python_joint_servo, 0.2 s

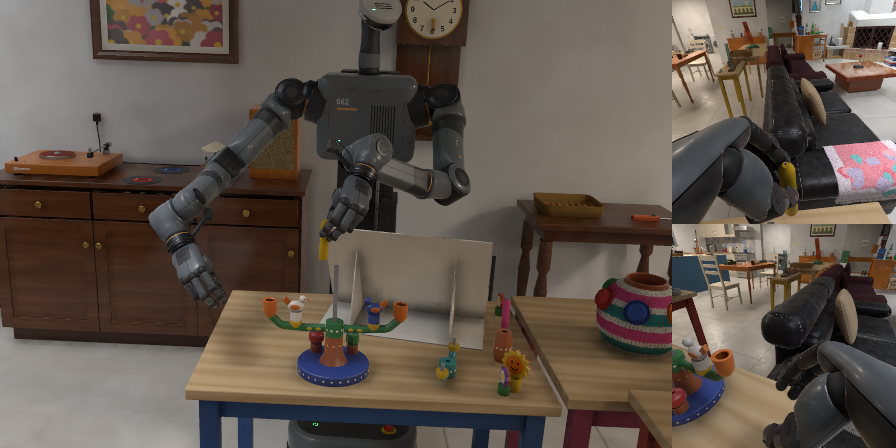R joints 30 39 -13 65 81 -57 -7, 670 -297 156, -8 57 -82, 99 16 1, 39, tips 17 19 124, 26 75 125, 6 75 125, -13 40 67. L joints 46 12 -36 85 15 -69 78, 700 -54 332, 15 -52 -84, -96 -27 -1, 10, tips 16 -34 123, 25 -61 125, 6 -60 125, -13 -42 57. Torso joints 737. Base. Camera 2115 69 754, -96 -7 -28, -8 100 3
right.servo_j([0.519, 0.677, -0.233, 1.128, 1.419, -0.993, -0.114])
right.gripper.move(0.039)
right.move_thumb(0.017, 0.019, 0.124)
right.move_index(0.026, 0.075, 0.125)
right.move_middle(0.006, 0.075, 0.125)
right.move_ring(-0.013, 0.040, 0.067)
left.servo_j([0.805, 0.211, -0.624, 1.481, 0.264, -1.202, 1.358])
left.gripper.move(0.010)
left.move_thumb(0.016, -0.034, 0.123)
left.move_index(0.025, -0.061, 0.125)
left.move_middle(0.006, -0.060, 0.125)
left.move_ring(-0.013, -0.042, 0.057)
torso.move(0.737)
base.move(0.000, 0.000, 0.000)

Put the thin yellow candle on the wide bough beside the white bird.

right.servo_j([0.520, 0.677, -0.232, 1.127, 1.421, -0.994, -0.115])
right.move_thumb(0.017, 0.020, 0.124)
right.move_middle(0.006, 0.074, 0.125)
right.move_ring(-0.013, 0.040, 0.068)
left.servo_j([0.921, 0.211, -0.831, 1.341, 0.315, -1.070, 1.520])
left.gripper.move(0.000)
left.move_thumb(0.022, -0.064, 0.109)
left.move_index(0.024, -0.044, 0.117)
left.move_middle(0.006, -0.043, 0.116)
